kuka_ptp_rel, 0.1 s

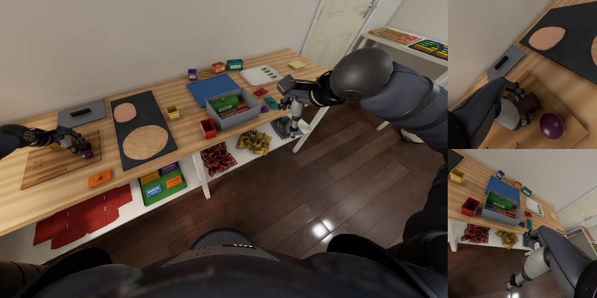R joints 76 60 -57 135 64 -97 67, 446 -210 250, 0 0 -100, 100 0 0, 96, tips 15 -12 123, 21 106 124, 4 106 125, -13 107 122, -28 104 102. L joints 81 77 -107 70 88 -29 13, 541 622 31, 0 0 -100, -96 -28 0, 33, tips 15 -23 124, 23 -71 125, 6 -71 125, -10 -41 63, -21 -40 57. Torso joints 710. Base. Camera 122 -3 571, 57 -3 -82, -5 -100 0

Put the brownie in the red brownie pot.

L: PTP_REL {A1 0.34, A2 0.25, A3 0.24, A4 0.29, A5 -0.24, A6 -0.53, A7 0.04}
L: GRIP(17.8)
L: SET_little({little_x -0.2, little_y -0.6, little_z -1.5})
